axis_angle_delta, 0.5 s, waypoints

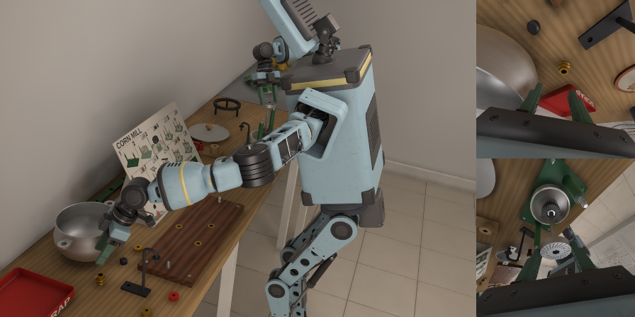R 313 -305 205, -34 31 -89, -67 -74 0, 56. L 452 750 95, 38 26 -89, -57 82 0, 50. Base. Camera -198 1721 1020, 26 -85 -47, -93 -34 10

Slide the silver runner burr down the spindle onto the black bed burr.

right position: 0.0 0.0 -0.7; gripper: 4.6
left position: 0.0 0.0 0.0
base: 0.0 0.0 0.0
